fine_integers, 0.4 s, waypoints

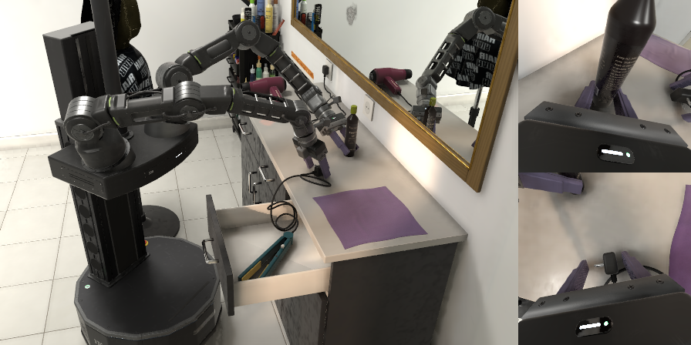R 592 301 820, 14 38 -91, 94 -34 0, 71. L 634 485 826, 79 -30 -53, -35 -94 0, 38. Camera 1185 -1046 1692, -45 73 -52, 85 53 0
59230,30116,82006,-23454,-16371,-4987,7139,63378,48461,82586,25615,-4627,14193,3764

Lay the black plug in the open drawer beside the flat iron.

59346,30141,81973,-23466,-16365,-4985,3139,63403,48445,82557,25614,-4631,14192,4
